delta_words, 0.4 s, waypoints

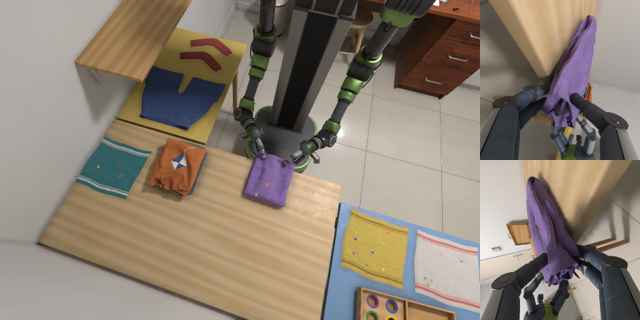R 119 1062 488, 34 40 -85, -16 92 37, 29, tips 0 -23 145, 12 23 146, -12 22 147. L 238 1062 449, -77 40 -50, -34 -92 -22, 30, tips 0 24 146, 12 -23 146, -12 -23 147. Base. Camera 1081, 1 91 40, 100 -1 0

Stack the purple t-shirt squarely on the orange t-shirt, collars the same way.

R left 1 down 4 close 15t500508500i500492500m500491500 L left 1 down 4 away 1 close 15t500492500i500508500m500508500
